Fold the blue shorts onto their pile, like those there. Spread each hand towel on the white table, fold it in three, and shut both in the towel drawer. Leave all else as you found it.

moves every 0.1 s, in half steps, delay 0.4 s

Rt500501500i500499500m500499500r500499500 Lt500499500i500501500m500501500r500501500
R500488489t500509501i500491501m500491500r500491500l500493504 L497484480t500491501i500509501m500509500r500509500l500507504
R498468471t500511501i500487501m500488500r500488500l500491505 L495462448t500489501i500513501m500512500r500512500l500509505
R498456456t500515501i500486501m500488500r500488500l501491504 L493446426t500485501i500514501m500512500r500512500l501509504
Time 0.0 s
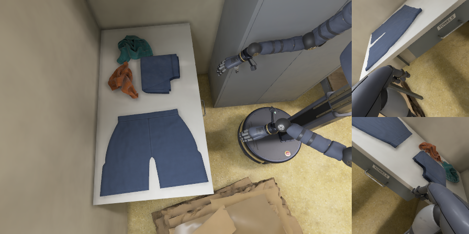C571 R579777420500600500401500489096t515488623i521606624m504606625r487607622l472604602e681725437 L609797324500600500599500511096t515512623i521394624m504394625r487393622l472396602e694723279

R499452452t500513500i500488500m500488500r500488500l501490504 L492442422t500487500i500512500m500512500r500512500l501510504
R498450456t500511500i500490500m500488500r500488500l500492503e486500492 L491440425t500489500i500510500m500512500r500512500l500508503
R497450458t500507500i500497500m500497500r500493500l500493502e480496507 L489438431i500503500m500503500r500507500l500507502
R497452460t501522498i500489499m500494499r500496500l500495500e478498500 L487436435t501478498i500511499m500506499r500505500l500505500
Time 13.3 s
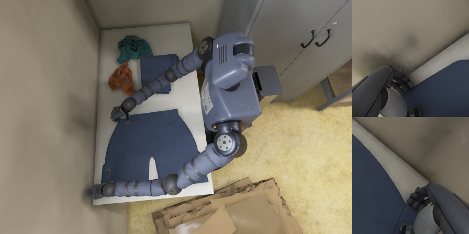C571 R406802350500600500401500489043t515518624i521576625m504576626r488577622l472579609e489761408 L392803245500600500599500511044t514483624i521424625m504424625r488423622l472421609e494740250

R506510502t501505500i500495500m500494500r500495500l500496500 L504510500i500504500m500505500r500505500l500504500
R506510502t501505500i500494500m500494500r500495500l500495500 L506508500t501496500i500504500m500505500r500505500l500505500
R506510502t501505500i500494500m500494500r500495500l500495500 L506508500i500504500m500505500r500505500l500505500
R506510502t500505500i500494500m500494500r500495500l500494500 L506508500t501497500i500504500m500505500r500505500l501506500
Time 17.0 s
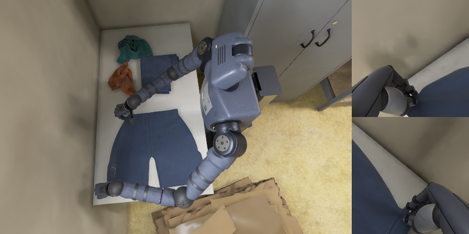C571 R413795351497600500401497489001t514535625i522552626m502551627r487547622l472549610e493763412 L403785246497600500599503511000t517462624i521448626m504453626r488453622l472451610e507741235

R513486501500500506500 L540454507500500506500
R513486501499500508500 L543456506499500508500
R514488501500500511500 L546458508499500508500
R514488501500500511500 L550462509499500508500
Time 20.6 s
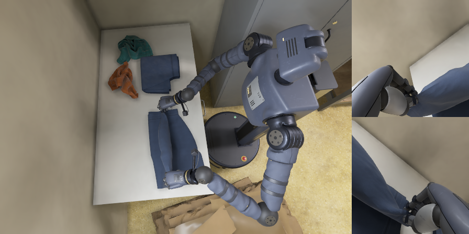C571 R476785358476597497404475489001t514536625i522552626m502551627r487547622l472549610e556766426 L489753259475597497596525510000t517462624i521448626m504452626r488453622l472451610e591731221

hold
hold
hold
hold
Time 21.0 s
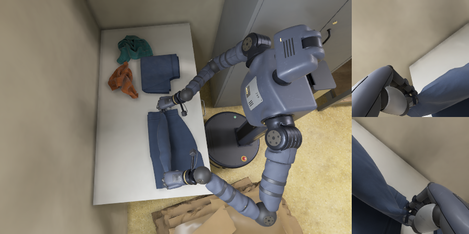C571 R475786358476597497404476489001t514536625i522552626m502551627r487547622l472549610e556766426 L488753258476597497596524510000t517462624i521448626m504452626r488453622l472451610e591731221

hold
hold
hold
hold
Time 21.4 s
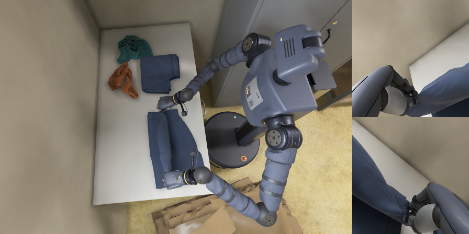C571 R475786358476597497404476489001t514536625i522552626m502551627r487547622l472549610e556766426 L488753258476597497596524510000t517462624i521448626m504452626r488453622l472451610e591731221

hold
hold
R506504502500500506500 L526512504500500506500
R514510503499500514500 L551526507499500514500
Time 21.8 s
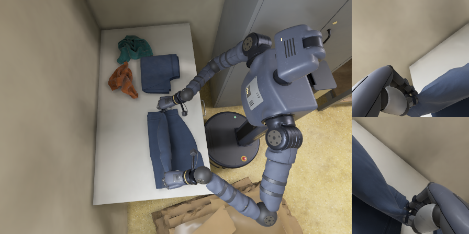C571 R475785358476597497404476489001t514536625i522552626m502551627r487547622l472549610e556766426 L488753258476597497596524510000t517462624i521448626m504452626r488453622l472451610e591731221

R518512503497500518500 L563532510498500516500
R518510503497500518500 L561530509498500516500
R513512505498500516500 L553532508498500516500
R509514504498500516500 L546536508498500516500
R507512503499500514500 L542536508499500514500
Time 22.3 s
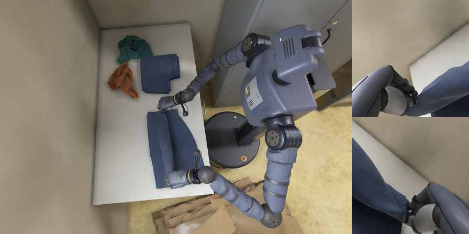C571 R476787359471596497405471490001t514536625i522552626m502551627r487547622l472549610e559767427 L493756259471596497595529510000t517462624i521448626m504452626r488453622l472451610e598730219

R510510502499500513500 L540536507499500513500
R510510502500500511500 L536538506499498513500
R507510503498500510500 L535542505498498510500e554532528
R506510502499500508500 L532542506498500510500e554532532
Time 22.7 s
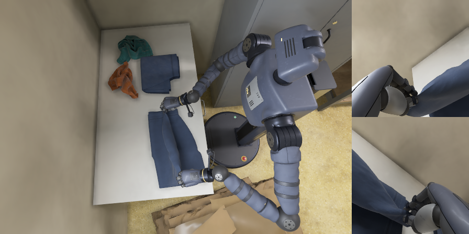C571 R478789359459591495409459490001t514536624i522552626m502551627r487547622l472549610e566769430 L504763261459591495591541510000t517462624i521448626m504452626r488453622l472451610e612726218

R506510502499500508500 L528542505497500512500e555538539
R506510502499500508500 L526542504497500512500e557542546
R506508502498500510500 L525540503500500511500e555542552
R506508502498500510500 L523536503500500511500
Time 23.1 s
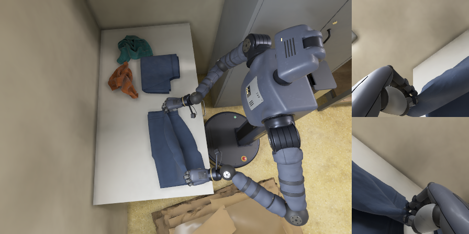C571 R480791359452588495413452490001t514536624i522553626m502552627r487547622l472549610e571770431 L512771262451587494587549510000t517462624i521448626m504452626r488453622l472451610e624732222

R506510502499500508500 L521536502498500510500
R504508501499500508500 L518534503499500508500
R504508501499500508500 L518532503499500508500
R504506501499500508500 L514530501499500508500
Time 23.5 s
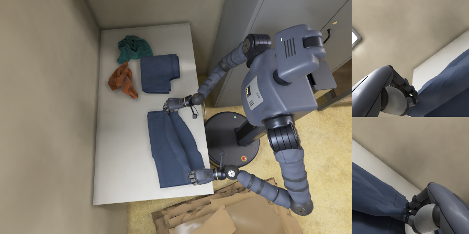C571 R481793360446584494416446491001t514536624i522553626m502552627r487547622l472549610e574771432 L517780263444583494582556510000t517462624i521448626m504452626r488453622l472451610e636740232

R503506503499500508500 L514530501499500508500
R504508501499500508500 L510526502499500508500
R504508501499500508500 L510526502499500508500
R502504501500500504500 L506518500
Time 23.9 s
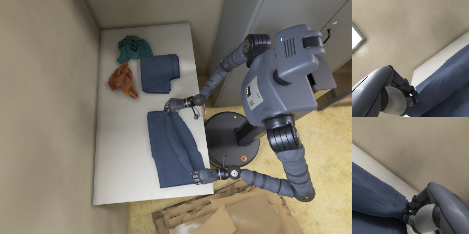C571 R482795360441581493420441491001t514536624i522553626m502552627r487547622l472549610e578772432 L521787263438579493578562509000t517462624i521448626m504452626r488453622l472451610e645748245

R500500500 L504508501
hold
hold
L500498500
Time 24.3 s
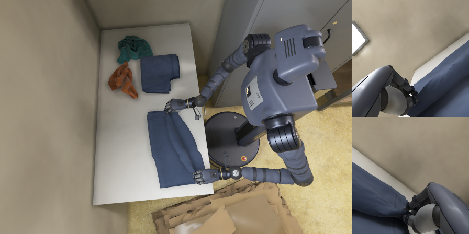C571 R482796360437577492424436491001t514536624i522553626m502552627r487547622l472549610e580773431 L524793263434575493574567508000t517462624i521448626m504452626r488453622l472451610e651756263

hold
R499500502 L499498502
R499498502
L498498499
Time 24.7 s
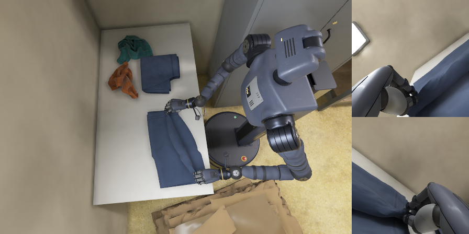C571 R482796360436577493424436491001t514536624i522553626m502552627r487547622l472549610e580773431 L524794264433574493574567508000t517462624i521448626m504452626r488453622l472451610e652757266

R499500502
hold
hold
hold
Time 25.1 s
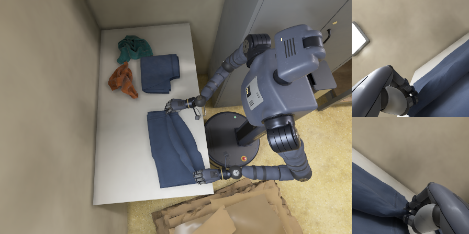C571 R482796360436577493424436491001t514536624i522553626m502552627r487547622l472549610e580773431 L524794264433574493574567508000t517462624i521448626m504452626r488453622l472451610e652757266

hold
Rt506540479i496475488m503486492r500502500l500502500 L502500501t504462479i497523489m501510494r500498500l500498500
R502500501t503521491i498491496m502500497r499511501l497510501 L502502501t501482492i499504498m500497498r499489501l499491501
R504500501t501495499i499511499m501511498r499520500l498519501 L502502501t499506499i500488500m500483500r499480500l499478501
Rt500486500i499517500m498515499r500521500l500520500 L502502501t498516500i499482499m499479499r500479500l500479500
R502500501t501483500i499520499m499516498l502513499 Lt498521501i499483498m500481499l501485499
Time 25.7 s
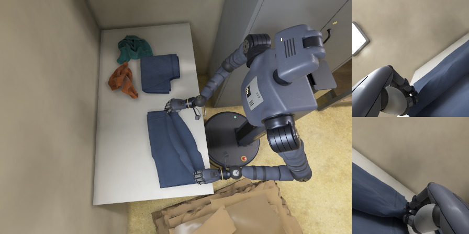C571 R482796361436577493424436491001t514536624i522553626m502552627r487547622l472549610e580772431 L524793264433574493574567508000t517462624i521448626m504452626r488453622l472451610e652757265

R504500500t500486501i500513499r501507499l501507499 L504502501t499515501m500489500r501493499l502494498
Rt500496500i500504499m500505499l501504499 L504502500t500505501i500496500m500496501
R504498500i500499500 Lm500500501
Rt500502500 L502502501m500501500r500499500
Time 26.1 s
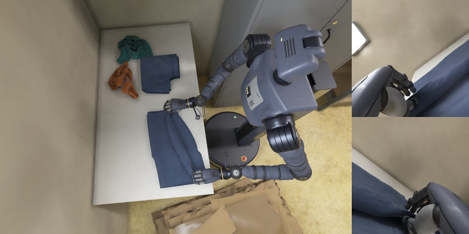C571 R483796361436577493424436491020t515529624i521564626m504564626r487567622l471568610e581772432 L524794264433574492574567508019t516469623i521436626m504435625r487433622l471430610e652757266

R502500501 L502502501t500499500i500501500
Ri500499500 L502502501
hold
hold
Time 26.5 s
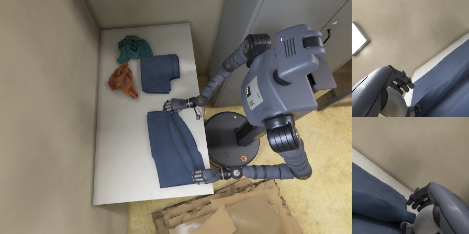C571 R484796361436577493424436491035t515522624i521572625m504572625r488571621l472573609e581773432 L525794264433574493574567508035t515478625i521428625m504429626r488429621l473427609e653757268

hold
hold
hold
R501500498 L500500500
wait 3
R513500501 L510500502501500498500
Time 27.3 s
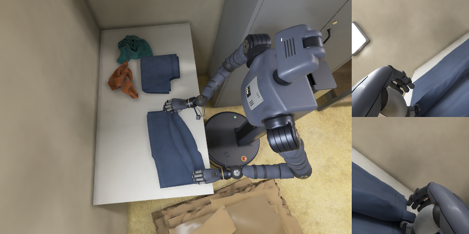C571 R484796361436577493424436491034t515522624i521571625m504572625r488571621l472574609e581772432 L525794264433574493574567508034t515478625i521429625m504429625r488429621l473427609e653758269

R523498503501500498500 L519498501
R526496504e509498514 L525496501501500498500
R526494504501500498500 L526494504499500497500
R526492504499500497500 L526492504499500497500
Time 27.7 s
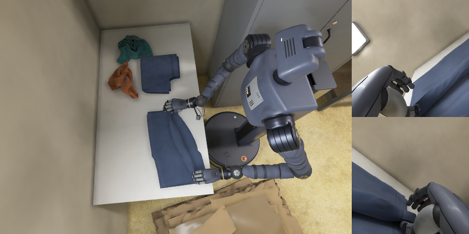C571 R484796361436577493424436491034t515522624i521571625m504572625r488571621l472574609e582773432 L525794264434574493574567508034t515478625i521429625m504429625r488429621l473427609e653758269

R526490504499500497500 L526490504501500498500
R526490504501500496500 L528490505501500496500
R525488503502500494500 L529486503500500494500
R523478503501500486500 L527480502502500490500e513442419
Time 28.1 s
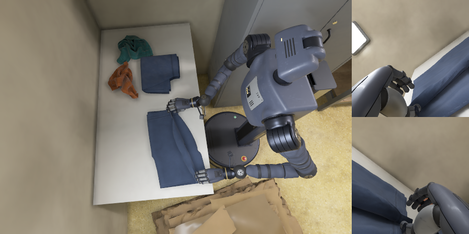C571 R490795361437578493423437491034t515522624i521571625m504572625r488571621l472574609e584772434 L531794264435576492575565508034t515478625i521429625m504429625r488429621l473427609e657755269

R523468503503500477500 L527472502503500482500e497420378
R521456502504500474500 L528464505503500477500e484408373
R521446502504500474500 L530458505503500477500e477406390
R523436503502500473500 L529450507503500477500e474406408
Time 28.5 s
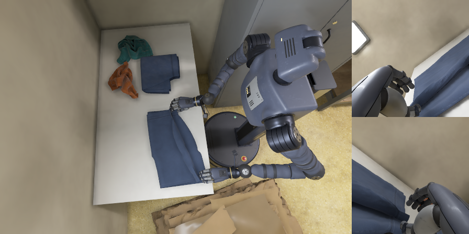C571 R495793362440580493420440491034t515522624i521571625m504572625r488571621l472574609e587772436 L537791265438578493578563509034t515478625i521429625m504429625r488429621l473427609e662749267

R523436503501500475500 L523458507501500481500e477430437
R514460501502500484500 L511480504e488466471
L502496501
R500498500
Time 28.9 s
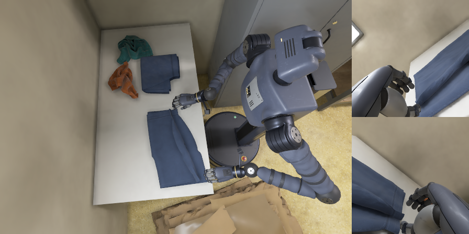C571 R501783363457590495411457490034t515522624i521571625m504572625r488571621l472574609e583771436 L544783266451587495586550510034t515478625i521429625m504429625r488429621l473427609e660731243

hold
L500498500
R500492500e497492501 L500492500e502492501
R500478500e497476501 L500478500e502476501
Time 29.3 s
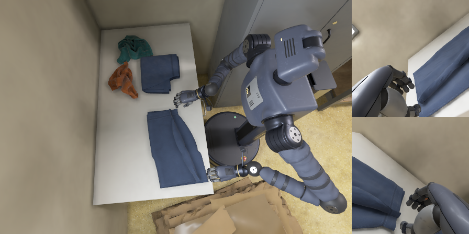C571 R504776363466594496407466489034t515522624i521571625m504572625r488571621l472574609e578771433 L546779267456590495589544510034t515478625i521429625m504429625r488429621l473427609e656721234

R500462500e498462499 L500462500e500462500
R500450500e497458497 L500450500e501452498
R500448500e495458496 L500448500e499450497
R500452500e497458497 L500452500e501454498
R499458502e500458500 L500458500e500458500
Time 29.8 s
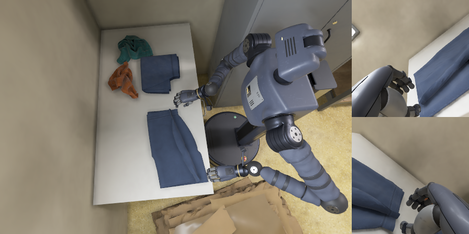C571 R504774363466594496407466489034t515522624i521571625m504572625r488571621l472574609e578769433 L546777267456590495589544510034t515478625i521429625m504429625r488429621l473427609e657719234

R499460502e500458500 L500460500e500460500
R500460500e500460500 L500460500e500460500
R500460500e500460500 L500462500e502460501
R500464500e502460501 L500466500e501464503
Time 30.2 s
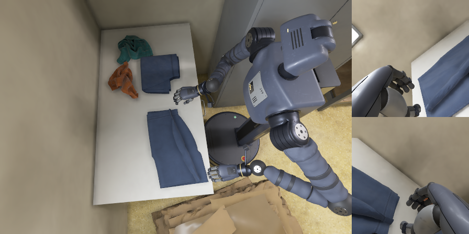C571 R504763363466594496407466489034t515522624i521571625m504572625r488571621l472574609e577760433 L546766267456590495589544510034t515478625i521429625m504429625r488429621l473427609e656709234

R500476500e507460505 L500474500e502470505
hold
hold
hold
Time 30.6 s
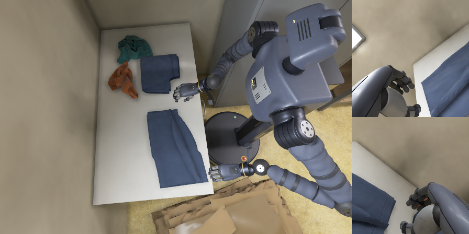C571 R504754363466594496407466489034t515522624i521571625m504572625r488571621l472574609e577751433 L546757267456590495589544510034t515478625i521429625m504429625r488429621l473427609e656700234

hold
hold
R492518482501496492500t500495500i500506500m500505500r500506500l500506500 L469520503502496494500t500505500i500495500m500495500r500495500l500495500
R482538465502494484500t500486500i500514500m500514500r500514500l500514500 L440540504503492488500t500513500i500487500m500486500r500487500l500486500
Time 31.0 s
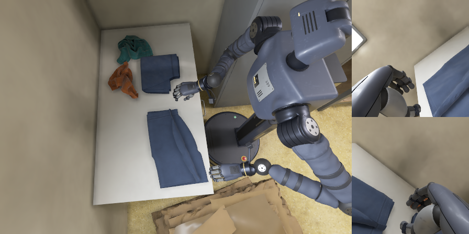C571 R504751363466594496407466489034t515522624i521571625m504572625r488571621l472574609e578746434 L546754267456590495589544510034t515478625i521429625m504429625r488429621l473427609e657696235

R476548456503494482500t500483500i500517500m500517500r500515501l500517499 L430546502501492486500t500517500i500483500m500483500r500484501l500485500
R479550455503494482500r500513500 L437544503504492484500m500487500r500487500
R486546460503492482500t500493500 L452540507506490481500
R489542461505492483500 L463536511507488477500
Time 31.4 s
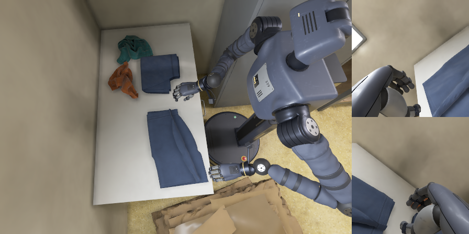C571 R504752362468595496406468488035t515522624i521572626m504572625r488572621l472575609e577747432 L544756267457590495590543512035t515478625i521428625m504428625r488428621l473426609e653699233

R489540461506494481500 L466536515508486475500
R488542461504494480500e467496463 L464538514508486473500
R488542461504494480500e459490473 L465538512508488473500
R489540463504494480500e453484477 L469536513508488473500
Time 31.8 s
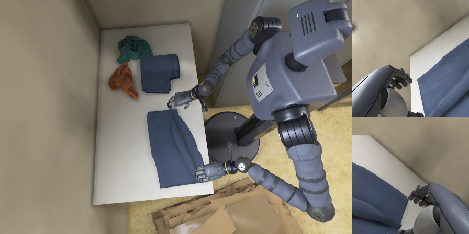C571 R499763352482598497403481483068t515506624i521588626m504589625r488589622l472591608e572748424 L531766268470595495593531519068t515494625i521412625m504412625r488411622l473411609e634712229

R492538465504494480500e460486471 L476532518508488473500
R494538465506494481500 L479532520510488474500
R497538464506492481500 L483532521510486474500
R496534466504494480500 L486528518508488475500
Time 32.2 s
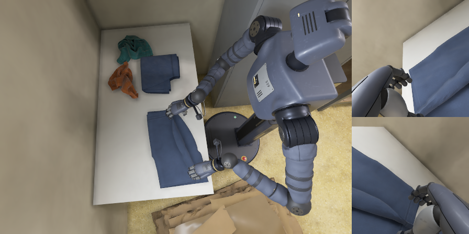C571 R498773344496600500403497478069t515504624i521589626m504589625r488590622l472592608e564747416 L525774271489599498595511529069t515495625i521411625m504411625r488411621l473411609e621724233

R497520480503496488500 L493516512504494484500
L498504506
hold
L502498501
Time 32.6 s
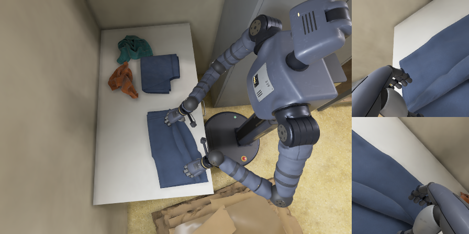C571 R497781336512599504404512473069t515504624i521589626m504589625r488590622l472592608e557744408 L521782275509599505592490538069t515495625i521411625m504411625r488411621l473411609e609732240

hold
hold
R498502499
R498502499 L498500499
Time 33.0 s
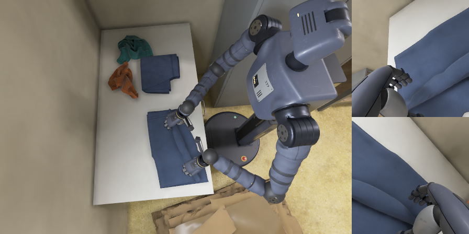C571 R497784334517598506406518472069t515504624i521589626m504589625r488590622l472592608e555744405 L520784277516598507590482541069t515495625i521411625m504411625r488411621l473411609e605735242

L500500500
hold
hold
hold
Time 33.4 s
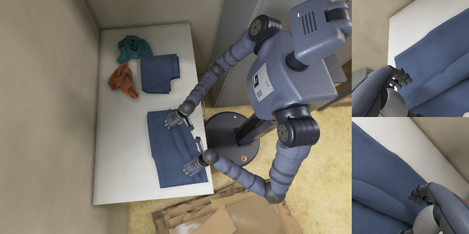C571 R496784334517598505406518472069t515504624i521589626m504589625r488590622l472592608e555744405 L520784277516598507590483541069t515495625i521411625m504411625r488411621l473411609e605735242

R496518500 L496518499
R494534500 L492534499
R494540500 L492540499
R494536500 L494536500e496504505
R496532500 L497532501
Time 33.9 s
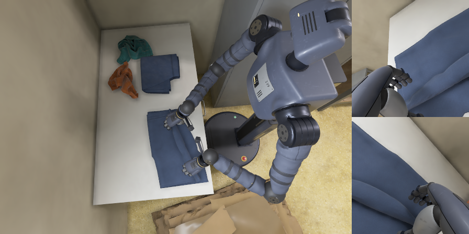C571 R496784334517598505406517472069t515504624i521589626m504589625r488590622l472592608e555744405 L520784277516598507590483541069t515495625i521411625m504411625r488411621l473411609e605735242

R499528502 L498526499
R500524500 L502524501
R502520501 L502520501
R502518501 L502516501
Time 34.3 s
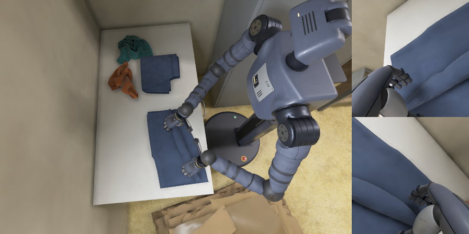C571 R495791333517598506406518472069t515504624i521589626m504589625r488590622l472592608e556744404 L519792277516598507590482540069t515495625i521411625m504411625r488411621l473411609e605736244

R504514501 L502514501
R502508501
L502502501
R500500500
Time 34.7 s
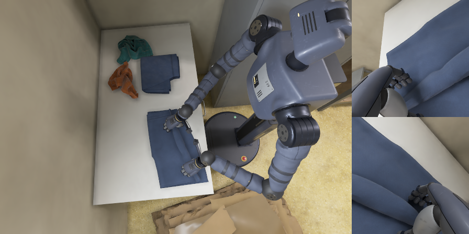C571 R495797333517598505406518472069t515504624i521589626m504589625r488590622l472592608e557744404 L519797277516598507590483540069t515495625i521411625m504411625r488411621l473411609e605737245

hold
hold
hold
R502498501
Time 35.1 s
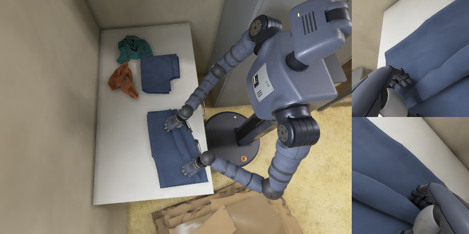C571 R495799334517598505406517472069t515504624i521589626m504589625r488590622l472592608e557745404 L519799277516598507590483541069t515495625i521411625m504411625r488411621l473411609e605737246

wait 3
R507498503 L507498503
R513498505 L515498506
R517498505 L519498507
R519496506 L516498508
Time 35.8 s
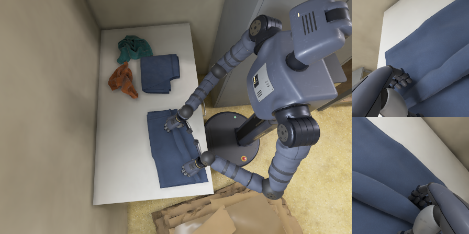C571 R495799334517598505406517472069t515504624i521589626m504589625r488590622l472592608e558745404 L519799277516598507590483541069t515495625i521411625m504411625r488411621l473411609e605737246

R519496506 L516496508
R517494505 L516496508
R519490506 L517492507
R519488506 L517488507
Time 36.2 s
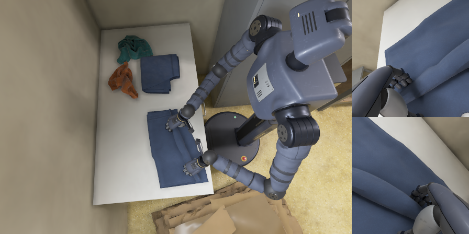C571 R498798334516598505406517472069t515504624i521589626m504589625r488590622l472592608e559746405 L522799278516598507590483541069t515495625i521411625m504411625r488411621l473411609e607737246

R519484507 L519486507
R520482508 L518486509
R521484506 L518486509
R521488506e506502513 L520488510
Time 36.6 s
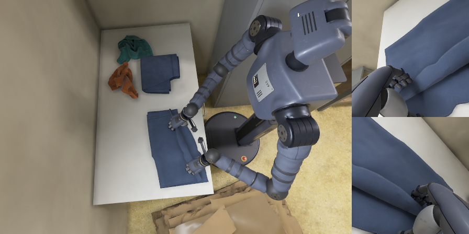C571 R502797336516598505406517472069t515504624i521589626m504589625r488590622l472592608e562747407 L525797280516599507590483541069t515495625i521411625m504411625r488411621l473411609e610737245

R521492506e507502514 L522492509
R523496507e512502513 L522496509
R526498506 L523498511
R527502508 L525500512
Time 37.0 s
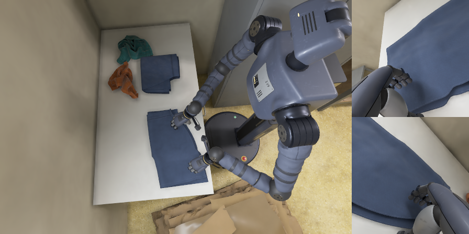C571 R507793337516599505406517472069t515504624i521589626m504589625r488590622l472592608e564748410 L529794281515599507590483541069t515495625i521411625m504411625r488411621l473411609e612736245

R529504509 L527500513
R529504509 L528500511
R529502509 L527500513
R529502509 L529500514
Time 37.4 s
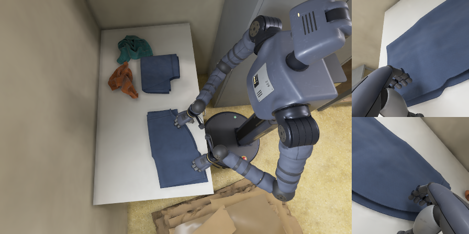C571 R512792338516598505406517472069t515504624i521589626m504589625r488590622l472592608e567748413 L534793284516599507590483541069t515495625i521411625m504411625r488411621l473411609e616735244

R529500509 L529498514e516494498
R527496508 L531494514e517494496
R527492508 L531492514e518494498
R525490508 L529492514
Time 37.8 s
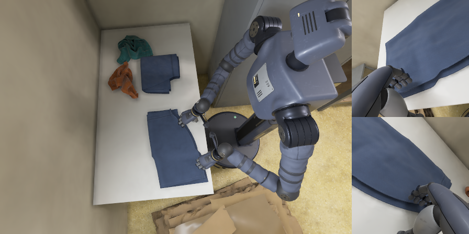C571 R518793340516599505406517472069t515504624i521589626m504589625r488590622l472592608e571749416 L540793286516599507590483541069t515495625i521411625m504411625r488411621l473411609e620735245

R517494505 L518494509
hold
hold
hold
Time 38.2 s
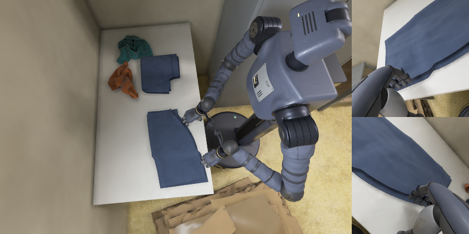C571 R524792342516599505406517472069t515504624i521589626m504589625r488590622l472592608e575750418 L547792289516599507590483541069t515495625i521411625m504411625r488411621l473411609e624734244

hold
hold
L500500500e477488476
Le454474454
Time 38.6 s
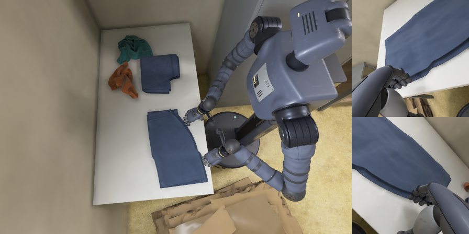C571 R525792343517598505406517472069t515504624i521589626m504589625r488590622l472592608e576750419 L548792290516598507590483541069t515495625i521411625m504411625r488411621l473411609e626733245

Le443468447
Le445468455
Le445468461
Le447468466
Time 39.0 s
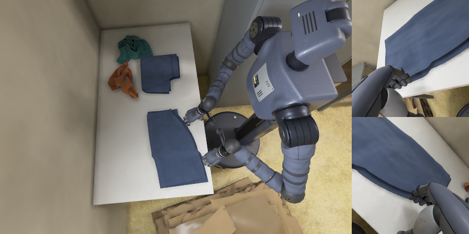C571 R525791343517598505406517472069t515504624i521589626m504589625r488590622l472592608e576750419 L548792290515599507590483541069t515495625i521411625m504411625r488411621l473411609e624732243

Le447468470
Le449470476
Le451470478
Le451472483
